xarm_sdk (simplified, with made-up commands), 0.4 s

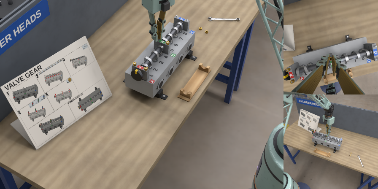R 763 -198 202, 0 0 -100, -40 -92 0, 12. Camera 59 1106 1438, 35 -58 -74, -86 -51 0
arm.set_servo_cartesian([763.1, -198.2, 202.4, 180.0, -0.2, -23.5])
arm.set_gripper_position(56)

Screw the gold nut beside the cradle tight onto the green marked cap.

arm.set_servo_cartesian([763.0, -198.1, 202.6, 180.0, 0.1, -61.3])
arm.set_gripper_position(0)
